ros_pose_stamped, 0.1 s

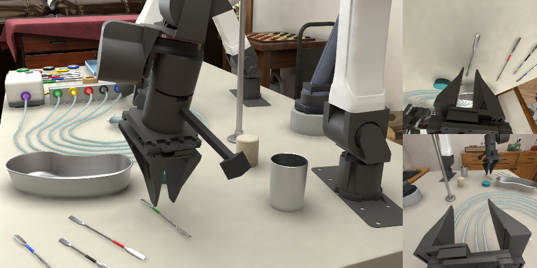R 297 -100 101, -17 97 -16, 96 20 18, 75. L 358 322 33, 21 -25 -94, 90 43 9, 26. Camera 401 846 303, -17 -93 -33, -98 18 0
right_pose: {position: {x: 0.2967, y: -0.1002, z: 0.1009}, orientation: {x: -0.434, y: -0.627, z: -0.460, w: 0.454}}
right_gripper: {position: 0.0750}
left_pose: {position: {x: 0.3580, y: 0.3215, z: 0.0325}, orientation: {x: 0.533, y: 0.829, z: -0.047, w: 0.160}}
left_gripper: {position: 0.0256}

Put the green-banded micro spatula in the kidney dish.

right_pose: {position: {x: 0.2968, y: -0.1003, z: 0.1009}, orientation: {x: -0.434, y: -0.627, z: -0.460, w: 0.454}}
left_pose: {position: {x: 0.3616, y: 0.3275, z: 0.0197}, orientation: {x: 0.527, y: 0.834, z: -0.071, w: 0.149}}
